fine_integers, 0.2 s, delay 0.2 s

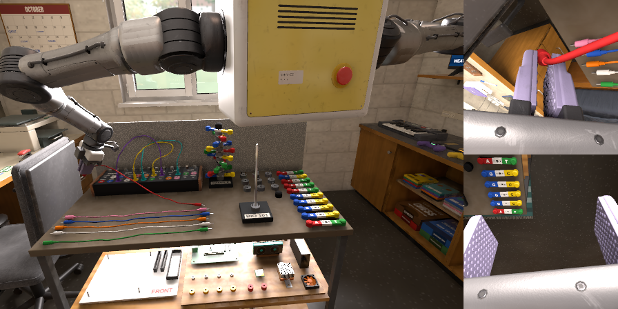R 366 -420 471, 0 0 -100, 0 -100 0, 94. L 439 609 154, 9 46 -88, -79 -50 -34, 10. Camera -514 268 528, 91 -23 -36, -25 -97 -1
36626,-42019,47135,31408,18,4,9400,43850,60941,15432,-23736,12078,1864,1041

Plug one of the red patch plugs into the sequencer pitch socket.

36633,-41994,47125,31408,34,3,9400,46566,60269,17789,-26254,9628,-804,0
